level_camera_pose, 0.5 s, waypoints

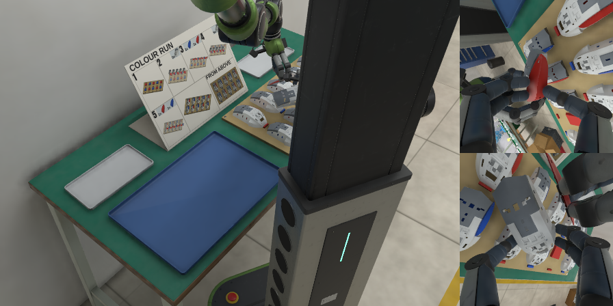R 226 933 1217, -16 81 57, 5 -57 82, 55, tips 0 -36 145, 12 37 146, -12 36 146. L 176 900 1240, 29 77 -56, -11 61 78, 18, tips 0 18 128, 12 -18 130, -12 -17 130. Base. Camera 1050, 0 70 71, 100 0 0
R556733554484581557505443582055t500500500i500500500m500500500 L544725560529577444489561578018t500500500i500500500m500500500 B500500500

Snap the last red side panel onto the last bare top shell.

R556733554484581557505443582040t500531491i500474494m500475494 L545728558530577444488561578017t500499500i500501499
